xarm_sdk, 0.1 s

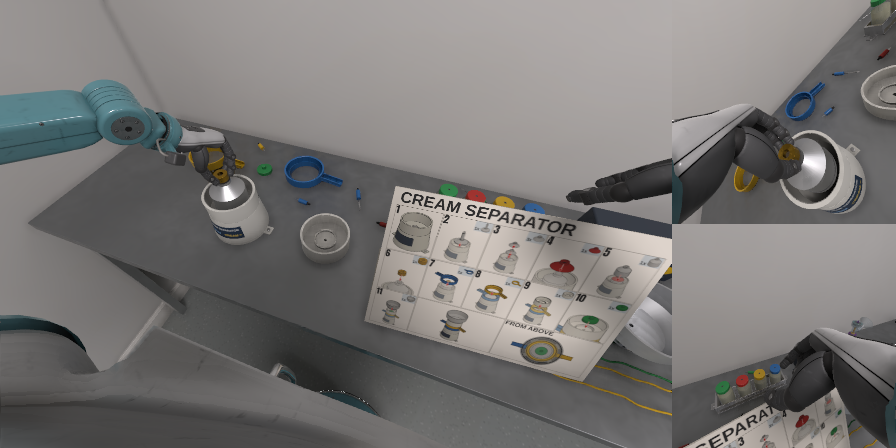R 476 -213 334, 44 44 -79, 71 -71 0, 26, tips 15 19 124, 15 75 126, 7 44 74. L 460 415 179, -1 0 -100, -99 13 1, 22, tips 16 -28 124, 24 -64 125, 6 -65 125. Base. Head 20 53. Camera 125 25 591, 57 20 -80, 34 -94 0
right.set_servo_cartesian([476.0, -213.2, 334.3, 180.0, -38.0, 45.1])
right.set_gripper_position(227)
right.move_thumb(15.3, 18.8, 124.2)
right.move_index(15.5, 74.8, 125.5)
right.move_middle(6.6, 44.0, 73.6)
left.set_servo_cartesian([460.5, 415.1, 178.7, 179.4, -0.3, -97.7])
left.set_gripper_position(195)
left.move_thumb(16.0, -27.6, 124.4)
left.move_index(24.1, -64.0, 125.1)
left.move_middle(6.2, -65.2, 125.4)
base.move(0.0, 0.0, 0.0)
head.move(19.6, 53.1)

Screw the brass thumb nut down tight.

right.set_servo_cartesian([476.2, -213.0, 334.3, 179.9, -37.9, 45.1])
right.set_gripper_position(225)
right.move_thumb(15.8, 19.0, 124.2)
right.move_middle(6.6, 43.1, 73.2)
left.set_servo_cartesian([461.0, 416.5, 177.8, 179.4, -0.3, -116.2])
left.set_gripper_position(63)
left.move_thumb(15.2, -41.4, 120.6)
left.move_index(23.1, -58.5, 123.5)
left.move_middle(6.1, -57.5, 122.5)
